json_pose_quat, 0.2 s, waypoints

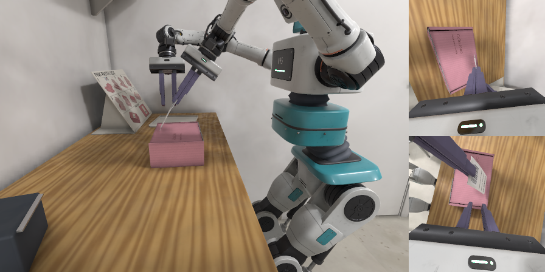R 539 -39 155, -3 38 -93, 100 7 0, 28. L 499 52 178, 59 4 -81, 81 6 59, 0. Base. Camera 422 812 290, -2 -95 -30, -100 2 -1
{"right": {"position": [0.539, -0.039, 0.155], "rotation": [0.141, -0.667, -0.719, -0.132], "gripper": 0.028}, "left": {"position": [0.499, 0.052, 0.178], "rotation": [0.212, 0.647, 0.696, 0.227], "gripper": 0.000}, "base": [0.000, 0.000, 0.000]}

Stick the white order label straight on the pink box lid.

{"right": {"position": [0.539, -0.038, 0.155]}, "left": {"position": [0.485, 0.051, 0.161], "rotation": [0.222, 0.644, 0.693, 0.238]}}
